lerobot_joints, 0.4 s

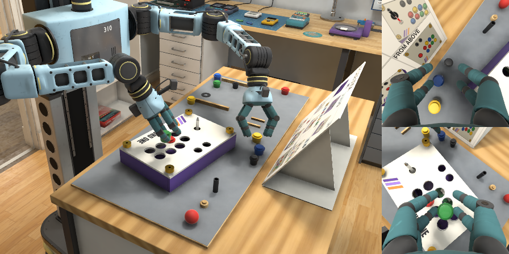R joints 98 50 -94 116 -94 59 -73, 494 -74 132, 34 40 -85, 78 -63 1, 26, tips 18 -21 131, 19 21 131, -19 23 131, -19 -23 131. L joints 90 34 -92 69 -82 58 -103, 656 132 96, 34 -38 -86, -72 -69 2, 45, tips 19 31 131, 19 -31 131, -19 -31 131, -19 30 131. Torso joints 657. Base. Camera 1082 -743 679, -52 68 -52, 78 63 3
{"right_j1.pos": 97.9, "right_j2.pos": 50.1, "right_j3.pos": -94.1, "right_j4.pos": 116.1, "right_j5.pos": -94.3, "right_j6.pos": 59.3, "right_j7.pos": -72.9, "right_grip.pos": 23, "right_thumb_x.pos": 18.2, "right_thumb_y.pos": -21.0, "right_thumb_z.pos": 131.0, "right_index_x.pos": 18.6, "right_index_y.pos": 21.0, "right_index_z.pos": 131.1, "right_middle_x.pos": -18.6, "right_middle_y.pos": 22.6, "right_middle_z.pos": 131.1, "right_ring_x.pos": -18.6, "right_ring_y.pos": -22.6, "right_ring_z.pos": 131.3, "left_j1.pos": 90.3, "left_j2.pos": 34.2, "left_j3.pos": -92.0, "left_j4.pos": 69.3, "left_j5.pos": -81.6, "left_j6.pos": 58.4, "left_j7.pos": -103.3, "left_grip.pos": 41, "left_thumb_x.pos": 18.6, "left_thumb_y.pos": 30.7, "left_thumb_z.pos": 131.2, "left_index_x.pos": 18.6, "left_index_y.pos": -30.8, "left_index_z.pos": 130.9, "left_middle_x.pos": -18.6, "left_middle_y.pos": -31.1, "left_middle_z.pos": 131.0, "left_ring_x.pos": -18.6, "left_ring_y.pos": 30.3, "left_ring_z.pos": 130.7, "t1.pos": 657.3, "forward.pos": 0.0, "left.pos": 0.0, "turn_left.pos": 0.0}

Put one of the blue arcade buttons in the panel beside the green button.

{"right_j1.pos": 97.4, "right_j2.pos": 51.5, "right_j3.pos": -94.8, "right_j4.pos": 121.1, "right_j5.pos": -95.0, "right_j6.pos": 58.3, "right_j7.pos": -71.9, "right_grip.pos": 24, "right_thumb_x.pos": 18.2, "right_thumb_y.pos": -21.7, "right_thumb_z.pos": 131.0, "right_index_x.pos": 18.6, "right_index_y.pos": 22.1, "right_index_z.pos": 130.9, "right_middle_x.pos": -18.6, "right_middle_y.pos": 14.6, "right_middle_z.pos": 129.1, "right_ring_x.pos": -18.6, "right_ring_y.pos": -14.8, "right_ring_z.pos": 128.6, "left_j1.pos": 87.7, "left_j2.pos": 33.2, "left_j3.pos": -91.4, "left_j4.pos": 64.4, "left_j5.pos": -80.7, "left_j6.pos": 56.6, "left_j7.pos": -108.7, "left_grip.pos": 41, "left_thumb_x.pos": 18.6, "left_thumb_y.pos": 30.9, "left_thumb_z.pos": 131.2, "left_index_x.pos": 18.6, "left_index_y.pos": -30.4, "left_index_z.pos": 130.9, "left_middle_x.pos": -18.6, "left_middle_y.pos": -31.4, "left_middle_z.pos": 131.1, "left_ring_x.pos": -18.6, "left_ring_y.pos": 30.0, "left_ring_z.pos": 130.8, "t1.pos": 657.2, "forward.pos": 0.0, "left.pos": 0.0, "turn_left.pos": 0.0}
